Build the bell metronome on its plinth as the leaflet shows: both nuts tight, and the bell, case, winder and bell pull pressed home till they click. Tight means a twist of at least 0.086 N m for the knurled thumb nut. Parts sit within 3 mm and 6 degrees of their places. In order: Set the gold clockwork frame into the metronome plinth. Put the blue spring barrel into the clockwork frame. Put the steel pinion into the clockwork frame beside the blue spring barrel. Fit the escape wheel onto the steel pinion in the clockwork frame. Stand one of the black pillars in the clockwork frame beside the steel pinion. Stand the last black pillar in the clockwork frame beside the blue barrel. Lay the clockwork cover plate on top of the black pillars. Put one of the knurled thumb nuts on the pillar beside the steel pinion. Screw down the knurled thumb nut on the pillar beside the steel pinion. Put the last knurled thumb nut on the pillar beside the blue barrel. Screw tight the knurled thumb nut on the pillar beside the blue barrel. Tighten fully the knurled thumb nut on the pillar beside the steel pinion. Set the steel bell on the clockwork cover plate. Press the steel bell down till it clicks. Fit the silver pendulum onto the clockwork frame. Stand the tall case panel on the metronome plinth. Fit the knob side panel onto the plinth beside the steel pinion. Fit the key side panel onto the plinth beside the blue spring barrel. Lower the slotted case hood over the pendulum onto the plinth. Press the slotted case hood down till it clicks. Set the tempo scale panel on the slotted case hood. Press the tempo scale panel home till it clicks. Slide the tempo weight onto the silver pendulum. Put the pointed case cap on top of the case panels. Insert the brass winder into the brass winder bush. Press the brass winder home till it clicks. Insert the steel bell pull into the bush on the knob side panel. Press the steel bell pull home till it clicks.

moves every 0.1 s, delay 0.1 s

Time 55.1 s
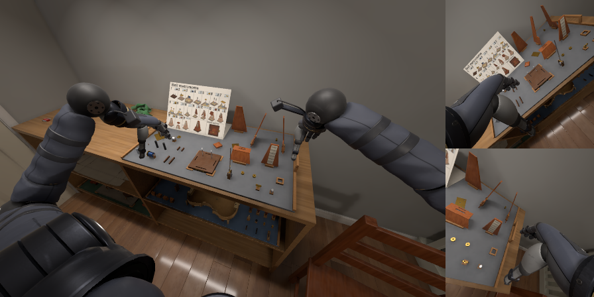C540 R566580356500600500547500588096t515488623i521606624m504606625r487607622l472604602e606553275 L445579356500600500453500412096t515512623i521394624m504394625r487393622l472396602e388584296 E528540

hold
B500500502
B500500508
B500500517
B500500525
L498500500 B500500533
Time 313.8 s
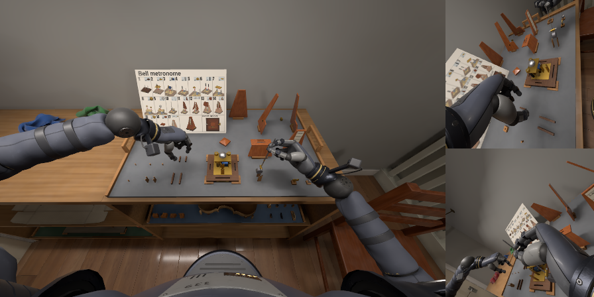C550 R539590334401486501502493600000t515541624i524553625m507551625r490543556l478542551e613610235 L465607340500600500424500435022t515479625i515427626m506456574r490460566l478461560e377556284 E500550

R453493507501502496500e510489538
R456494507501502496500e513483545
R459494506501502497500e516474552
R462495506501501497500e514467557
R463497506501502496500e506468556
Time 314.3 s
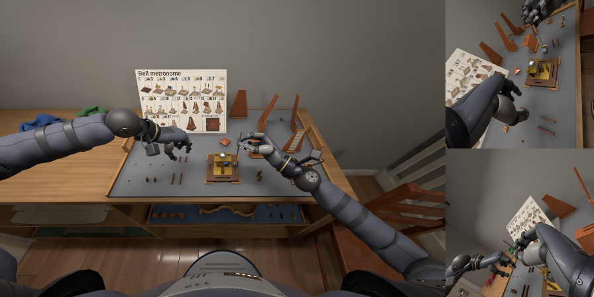C550 R513587337400492504504491599000t515541624i524553625m507551625r490543556l478542551e619600262 L465607340500600500424500435022t515479625i515427626m506456574r490460566l478461560e377556284 E500550

R473503505i499496498m499491495l500500499e498482538
R487510502500501498500e494499513
R497510500e496506499
R500505499500500499500e498504498
Re500500499
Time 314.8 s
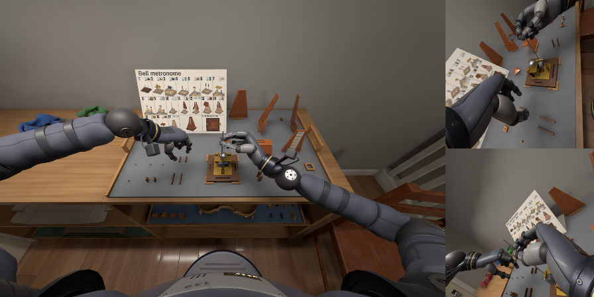C550 R504589339400496505506490599000t516541624i524554624m507551625r490543556l478542551e617598271 L465607340500600500424500435022t515479625i515427626m506456574r490460566l478461560e378556284 E500550

hold
hold
hold
R501500499503500498500
R501500499505501497500
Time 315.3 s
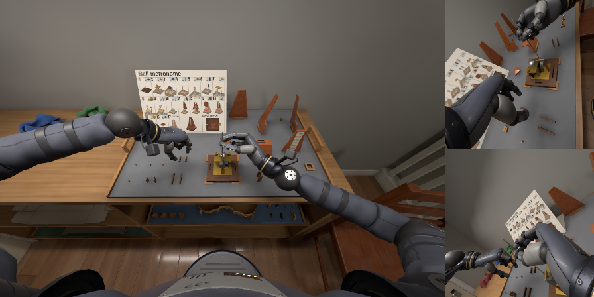C550 R503590339400496505506490599000t516541624i524554624m507551625r490543556l478542551e617598271 L465607340500600500424500435022t515479625i515427626m506456574r490460566l478461560e377556284 E500550

hold
hold
R499503499501500500500
R500506499502501501500
R500510500
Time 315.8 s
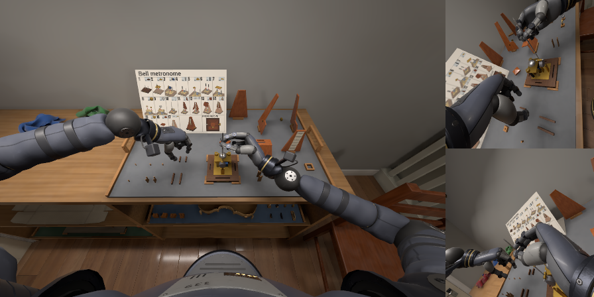C550 R504591339400499506506485599000t516541624i524554624m507551625r490543556l478542551e617599270 L465607340500600500424500435022t515479625i515427626m506456574r490460566l478461560e377556284 E500550

R500512500
R500514500
R500514500
R500509500
hold
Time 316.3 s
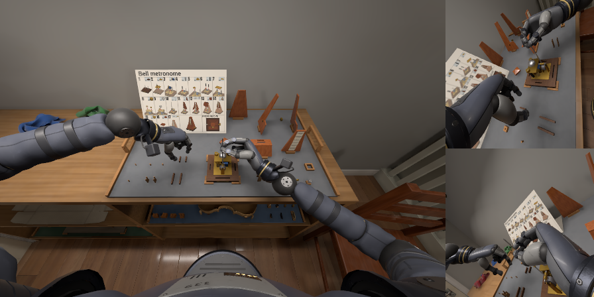C550 R504597339400498507507484598000t516541624i524554625m507551625r490543556l478542551e609610260 L465607340500600500424500435022t515479625i515427626m506456574r490460566l478461560e377556284 E500550

R500500500500501500500
hold
hold
R499501499501499500500
R500504500502499500500
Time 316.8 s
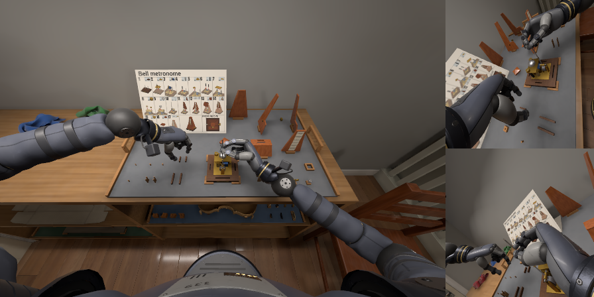C550 R504598339400498508508484598000t516541624i524554625m507551625r490543556l478542551e609611260 L465607340500600500424500435022t515479625i515427626m506456574r490460566l478461560e377556283 E500550

R501508500
R501508500i499496499
R500505500
hold
hold
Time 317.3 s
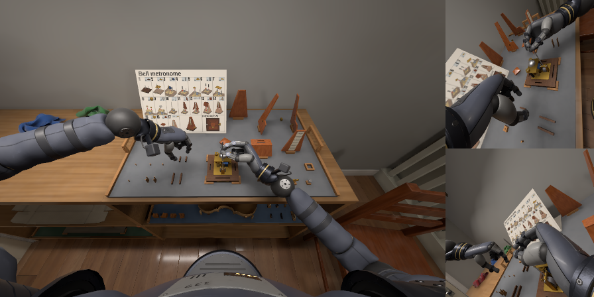C550 R504601339400498507507482598000t516541624i523554625m507551625r490543556l478542551e599619251 L465607340500600500424500435022t515479625i515427626m506456574r490460566l478461560e377556284 E500550

Rt500510497i500497499m499493497
Rt500503499i500499500m499498499
Rt500499500i500501500m500501500
Rt500498500i500502500m500502500
Rt500497500i500504500m500503500
Rt500496500i500505500m500504500
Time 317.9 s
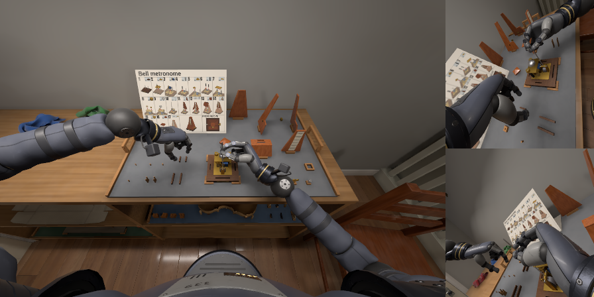C550 R504601339400498507507482598001t516539625i524556625m507553625r490543556l478542551e599619251 L465607340500600500424500435022t515479625i515427626m506456574r490460566l478461560e377556284 E500550

Rt499493500i500506500m500509500r500498504l500499503
Ri500504500m500508500r500499503
Rr500498507l501498506
Rr500500504l501499503
R502500500m499501500r500499503
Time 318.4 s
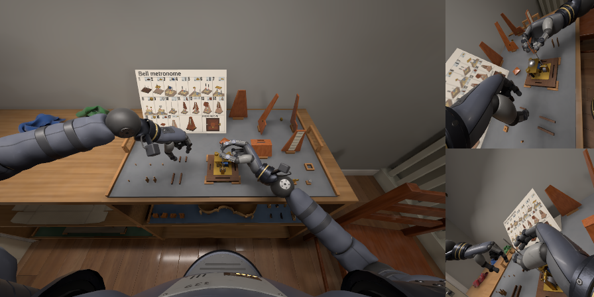C550 R504601339400498507507482598015t515532625i524562625m507561625r490541560l478540554e599619251 L465607340500600500424500435022t515479625i515427626m506456574r490460566l478461560e377556284 E500550

R513500499r500500502l500500502
R521500498r500500502
R516500498r500500502e495505485
Rr500500502l500500502e489507490
R501499502500500499500t500496500i500505500m500504500e491505497
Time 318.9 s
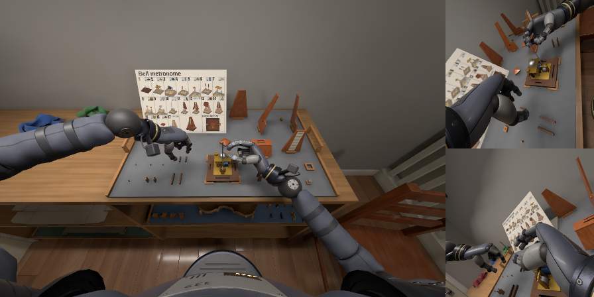C550 R510601339400498507507482598016t515531624i524562625m506562625r490541564l478539558e597621245 L465607340500600500424500435022t515479625i515427626m506456574r490460566l478461560e377556284 E500550

R505496513500501493500r500499501l501500501e514491517
R510491524500502486500t500496500l501500501e527481533
R512487535501503480500e514485538
R510485542500505477500e494494540
R507484547500506474500e486494547
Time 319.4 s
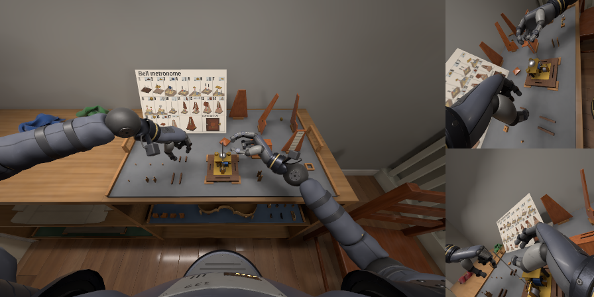C550 R513598347402516509506480598025t515527624i524567625m506566625r490540566l479539560e602616256 L465607340500600500424500435022t515479625i515427626m506456574r490460566l478461560e377556284 E500550

R506483550500506472500
R507482552500506471500
R507482553500506471500
R506482552500505471500
R505483552500505470500
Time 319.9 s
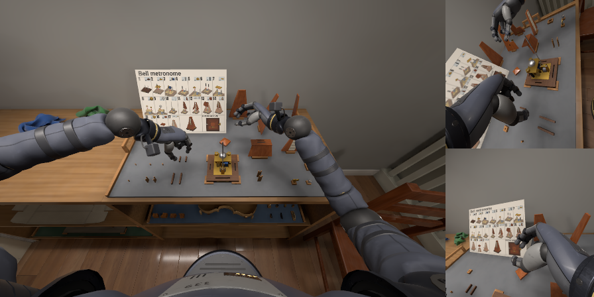C550 R517591375423561518505477597025t515527624i524567625m506566625r490540566l479539560e595606285 L465607340500600500424500435022t515479625i515427626m506456574r490460566l478461560e377556284 E500550

R504483552500506470500
R504483552499506470500
R504484552499505470500
R503485552499505471500
R502490547500505474500
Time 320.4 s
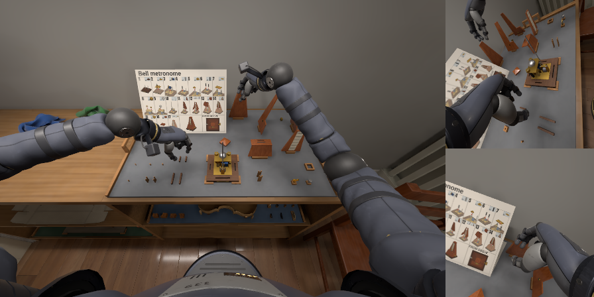C550 R522583403467592522501477597025t515527624i524567625m506566625r490540566l479539560e582581312 L465607340500600500424500435022t515479625i515427626m506456574r490460566l478461560e377556284 E500550

R501500536500504479500
R501506523500502485500
R501506511
hold
hold
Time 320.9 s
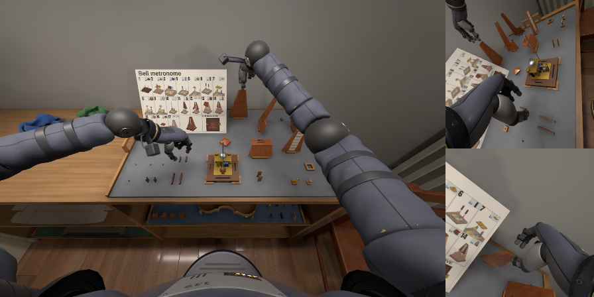C550 R524582420500597522499478597025t515527624i524567625m506566625r490540566l479539560e566564320 L465607340500600500424500435022t515479625i515427626m506456574r490460566l478461560e378556284 E500550

hold
hold
hold
hold
hold
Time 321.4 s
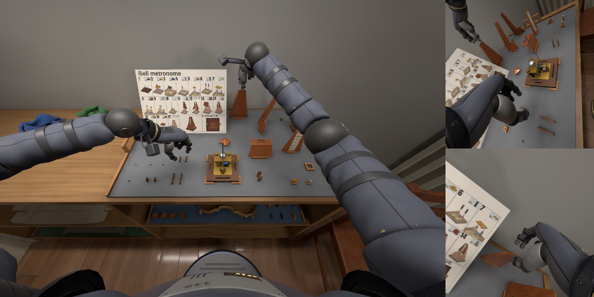C550 R524582420500597523499477597025t515527624i524567625m506566625r490540566l479539560e566565320 L465607340500600500424500435022t515479625i515427626m506456574r490460566l478461560e378556284 E500550

R500508500
R499515500
R500517500
R500514500
R500513500
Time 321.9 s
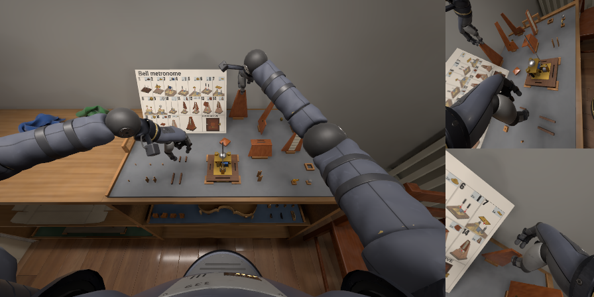C550 R524589420500597523499477597025t515527624i524567625m506566625r490540566l479539560e566568319 L465607340500600500424500435022t515479625i515427626m506456574r490460566l478461560e377556283 E500550

R500512500
hold
R500503500
hold
Rt500506500i500496500m500496500
hold
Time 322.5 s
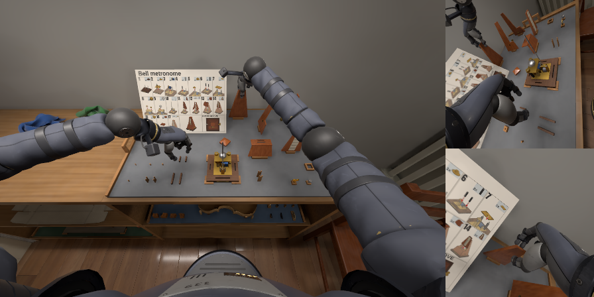C550 R524592420500597523499477597025t515527624i524567625m506566625r490540566l479539560e566570319 L465607340500600500424500435022t515479625i515427626m506456574r490460566l478461560e377556284 E500550

Ri500495500m500496500
Rt500505500i500495500m500496500
Rt500504500i500495500m500496500
Rt500504500i500495500m500496500
Rt500505500i500495500m500496500
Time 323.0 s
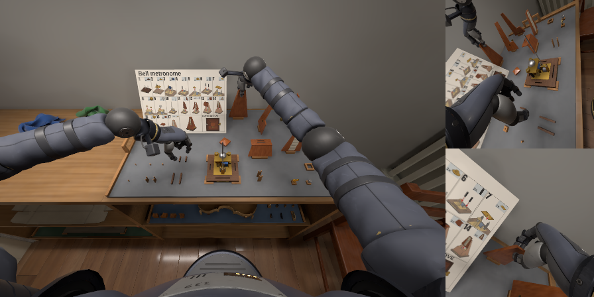C550 R524592420500597523499477597008t515536625i524559625m506559625r490540566l479539560e566570319 L465607340500600500424500435022t515479625i515427626m506456574r490460566l478461560e377556284 E500550

Rt500505500i500495500m500496500
Rt500505500i500495500m500496500
Rt499500500i500499500m500495500
Rt500510497i499495498m500497498
Rt503527488i497488494m499490494r500501498l500500498
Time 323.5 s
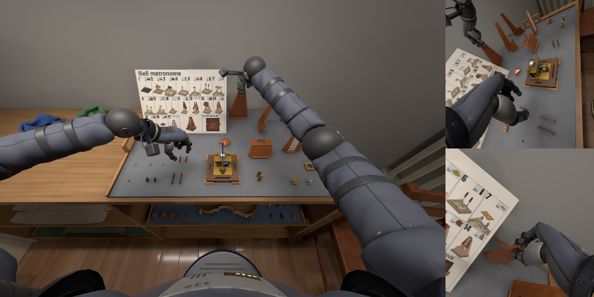C550 R524592420500597523499477597003t515537625i524555626m506555626r490540566l479539560e566570319 L465607340500600500424500435022t515479625i515427626m506456574r490460566l478461560e377556284 E500550

Rt506541476i495481490m499484489r500500497
Rt507544473i494478489m499481488l501500497
R500497499t507542473r500500497
R500494499r500500497l501501498
R501488500l500500498
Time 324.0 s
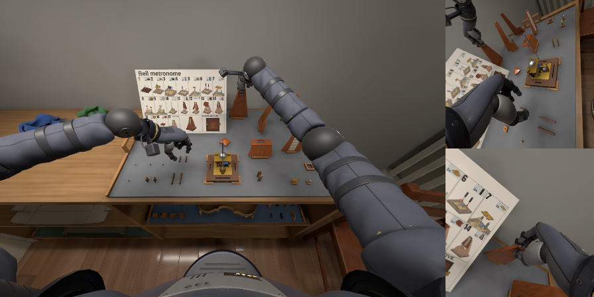C550 R524591420500597523499477597000t515541624i525554625m505555624r490540562l479540556e566570319 L465607340500600500424500435022t515479625i515427626m506456574r490460566l478461560e377556284 E500550

R501483500t506541474r500500497l500500498
R500485500
R499492499r500501497l500501498
R500498499
hold
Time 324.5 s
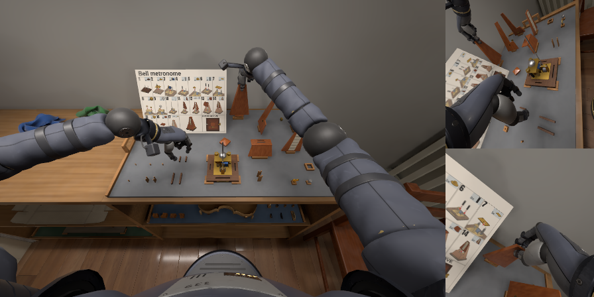C550 R524586420500597523499477597000t515541624i525554625m505555624r490540558l479540554e566567320 L465607340500600500424500435022t515479625i515427626m506456574r490460566l478461560e377556284 E500550

Ri493477488r499501498l500501498
R500500500
R500498500
R500489500r500502499
R500477500e500484504
R500462500
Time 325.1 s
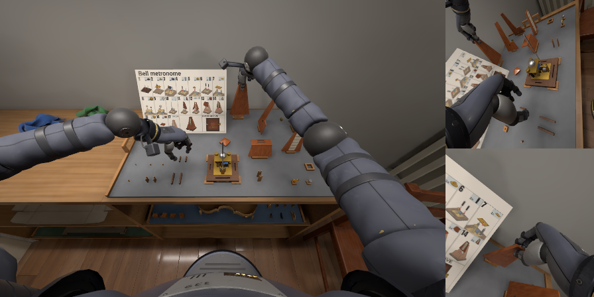C550 R524584420500597523499477597000t515541624i525554625m505555624r490542556l478541551e566566320 L465607340500600500424500435022t515479625i515427626m506456574r490460566l478461560e377556284 E500550

R500451499
R499447499
R499448497
R499455491
R497464482
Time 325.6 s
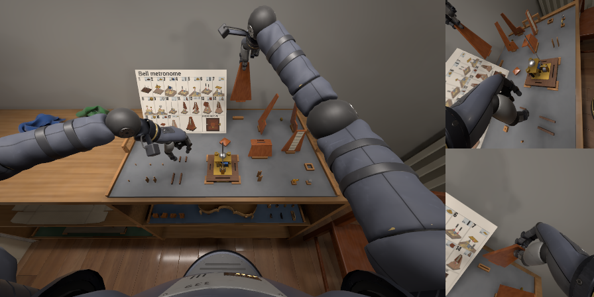C550 R524560420500597523499477597000t515541624i525554625m505555624r490543556l478542551e563551322 L465607340500600500424500435022t515479625i515427626m506456574r490460566l478461560e377556284 E500550

R496476471
R495486461500500501500e521510498
R494495453e524514497
R492499449e520516496
R491500448
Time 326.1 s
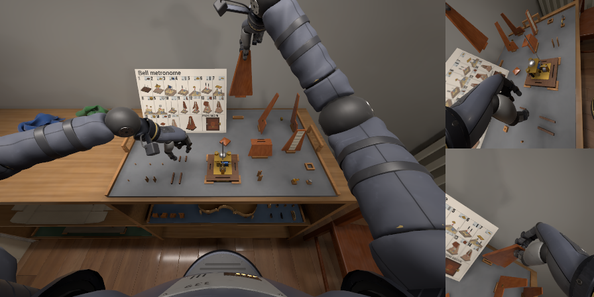C550 R521548400499597524499476597000t515541624i525554625m505555624r490543556l478541551e573554321 L465606340500600500424500435022t515479625i515427626m506456574r490460566l478461560e377555283 E500550

R490501448
R487501448499500500500
R486501448
R485501449e501500500
R484502450499500500500e507489500
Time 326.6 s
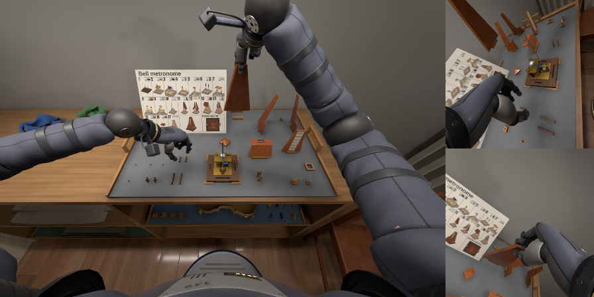C550 R515548375498597524500476597000t515541624i525554625m505555624r490543556l478541551e575559320 L465607340500600499424500435022t515479625i515427626m506456574r490460566l478461560e377556284 E500550

R485508456e509484500
R486517463t507541474i493476487e510486499
R487529474e512490498
R488538483e512493497
R489547489499500501500e512496497
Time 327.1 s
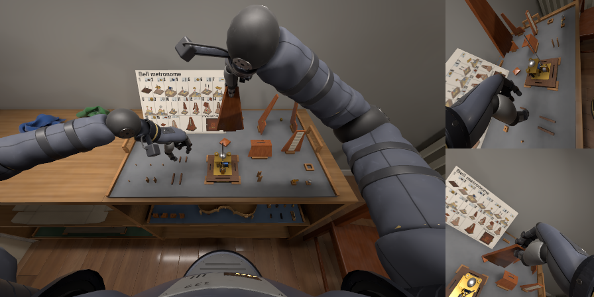C550 R508556354499597524500476597000t515541624i524554625m505555624r490543556l478541551e580554320 L465607340500600500424500435022t515479625i515427626m506456574r490460566l478461560e377556284 E500550

R490550493e511497497
R491550495e505506498
R492546495e499516499
R495537496
R497523499500500500500
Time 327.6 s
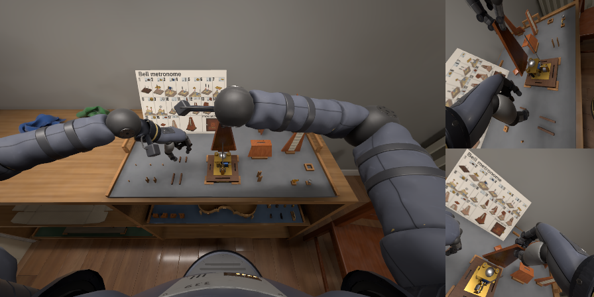C550 R502581350498597524500476597000t515541624i524554625m505555624r490543556l478541551e583555319 L465607340500600500424500435022t515479625i515427626m506456574r490460566l478461560e377556284 E500550

R499510500
hold
hold
hold
R500500500
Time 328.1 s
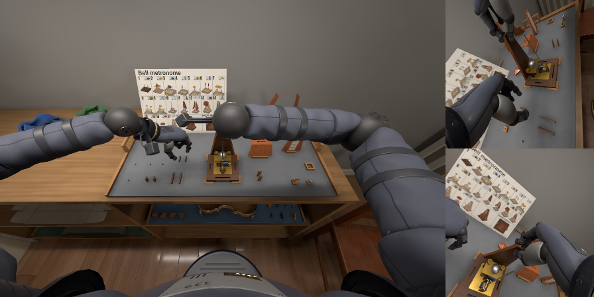C550 R502586350498597524500476597000t515541624i524554625m505555624r490543556l478541551e583558318 L465606340500600500424500435022t515479625i515427626m506456574r490460566l478461560e377555284 E500550

hold
R501499500
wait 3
R500502500501500500500
R500504499
R500506499
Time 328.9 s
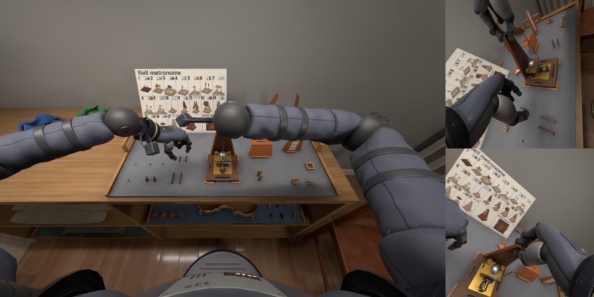C550 R502586350498597524500476597000t515541624i524554625m505555624r490543556l478541551e583558318 L465606340500600500424500435022t515479625i515427626m506456574r490460566l478461560e377555284 E500550

R500506500
hold
R501501500t507541475i494475486
hold
hold
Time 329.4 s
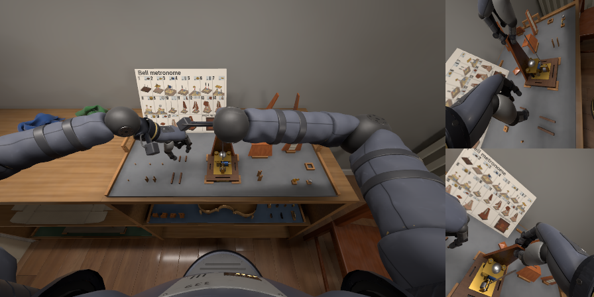C550 R502589350498597524500476597000t515541624i523554625m505555624r490543556l478541551e584560318 L465606340500600500424500435022t515479625i515427626m506456574r490460566l478461560e377555284 E500550

R500506499
R500512500
R500515500
R501518500
R501518501499500499500t507541474i496478489
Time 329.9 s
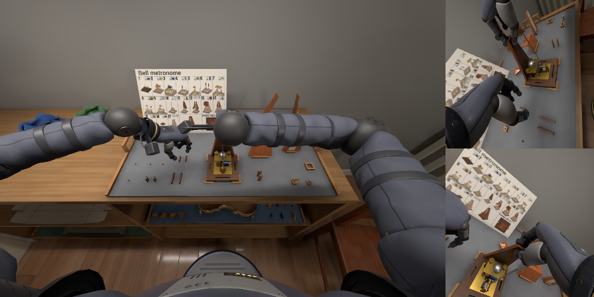C550 R502591350497597526500474597000t515541624i523554625m505555624r490543556l478541551e584561318 L465606340500600500424500435022t515479625i515427626m506456574r490460566l478461560e377555284 E500550

R501515502
R501508502
R502501502t505532482i497483492m500485492e501495500
R501500502t501512496i499494498m500494498
R501500501t500499500i499501500m500501500
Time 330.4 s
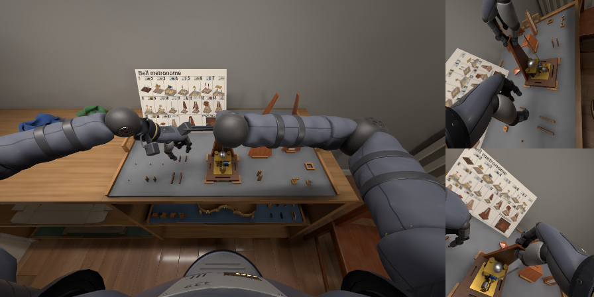C550 R502591349498597525500475597000t515541624i525555625m505555624r490543556l478541551e584561317 L465607340500600500424500435022t515479625i515427626m506456574r490460566l478461560e378556284 E500550

Rt499499500i498502500m499502500
Rt499497499i499503499m500503499
Rt499497499i499504499m500503499
Rt500490500i500508500m501509501r500498504l500499501
Ri500505500m501507501r500499504l500498505
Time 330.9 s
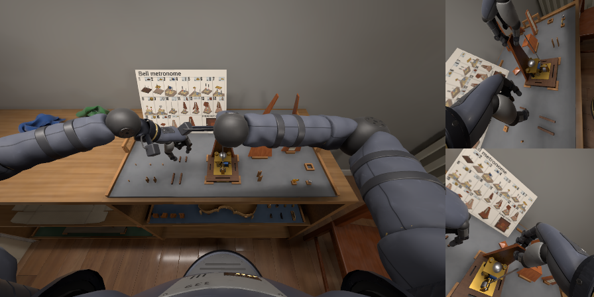C550 R502592350498597525500475597006t515538624i523558625m505559624r490543556l478541551e584561317 L465607340500600500424500435022t515479625i515427626m506456574r490460566l478461560e377556284 E500550

Rt501494501m501502501r500498507l500499504
Rr500500504l500499503
Rm500498500r500500503l501500502
Rr500500502
R500500500r500500502l501500502
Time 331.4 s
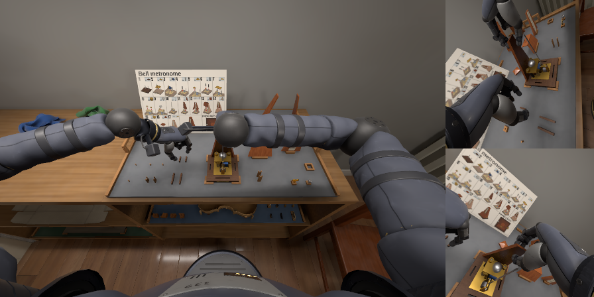C550 R502592350498597525500475597018t515530624i523563625m506563625r490541563l479540557e584561318 L465607340500600500424500435022t515479625i515427626m506456574r490460566l478461560e377556284 E500550

Rr500500502l500500502
Rr500500502
R500498499r500499501l500500502
R500488497r500499501
R501476497500499500500t500498500i500502500m500502500
R507471502501494498500
R515474510502489495500
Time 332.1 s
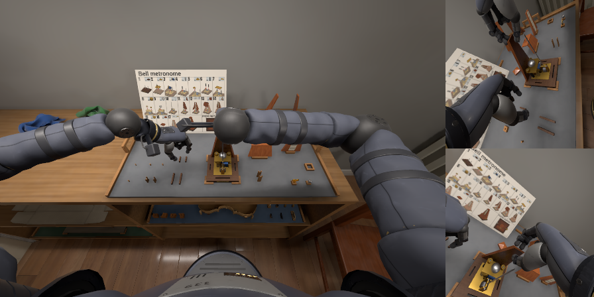C550 R502585349498597525498475597020t515529624i523564625m506564625r490540566l479540560e585557318 L465607340500600500424500435022t515479625i515427626m506456574r490460566l478461560e377556284 E500550

R524484522503482492500
R532494531504476489500
R539499537505474488500e549491474
R542501540505473488500
R543501540505472489500
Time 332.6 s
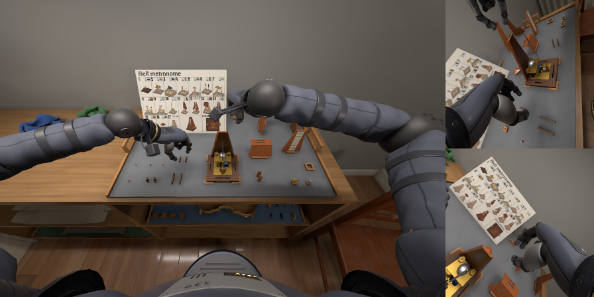C550 R516579361504595531462473589022t515528624i523565625m506565625r490540566l479540560e602552310 L465607340500600500424500435022t515479625i515427626m506456574r490460566l478461560e377556283 E500550

R542501540506472489500
R542501540508473491500
R541502538509474493500e519494483
R538501534510477495500e513496488 Le500502500
R534500531510480497500
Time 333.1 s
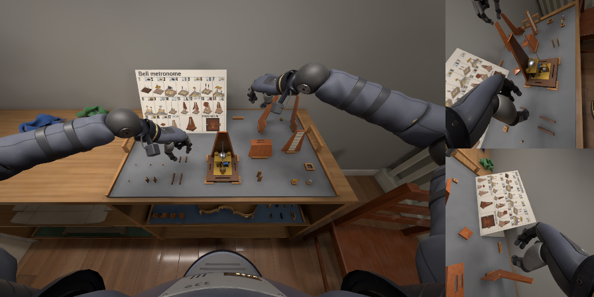C550 R537579383503590544420475555022t515528624i523565625m506565625r490540566l479540560e617549299 L465607340500600500424500435022t515479625i515427626m506456574r490460566l478461560e377556284 E500550

R531501529509481497500
R532501529509481496500e493524505
R532500530509480495500e484530512
R530505528509480496500e478528516
R526511524508483497500
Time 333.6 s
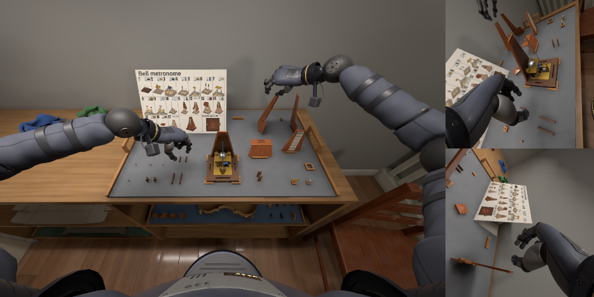C550 R556579402488580558404475515022t515528624i523565625m506565625r490540566l479540560e613560301 L465607340500600500424500435022t515479625i515427626m506456574r490460566l478461560e377556284 E500550

R519513518506488497500
R510507509503494498500
hold
R500499500501500499500
hold
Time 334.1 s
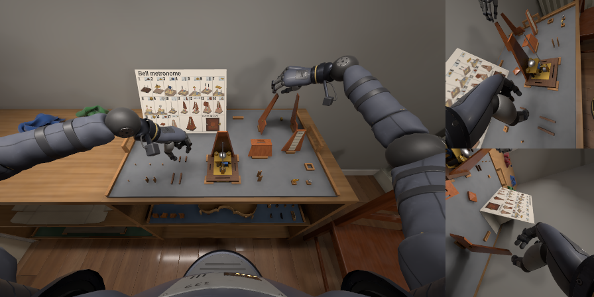C550 R562583408481577561403477499022t515528624i523565625m506565625r490540566l479540560e608562305 L465607340500600500424500435022t515479625i515427626m506456574r490460566l478461560e377556283 E500550

hold
R500509500
R500518499
R500521499
R500517500
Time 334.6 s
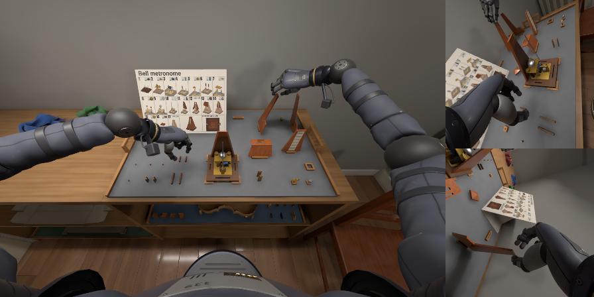C550 R562586408482577562403478499022t515528624i523565625m506565625r490540566l479540560e608564305 L465607340500600500424500435022t515479625i515427626m506456574r490460566l478461560e377556284 E500550

R500510500
hold
hold
R500499500t500505500i500498500m500496500
Rt500506500i500497500m500495500
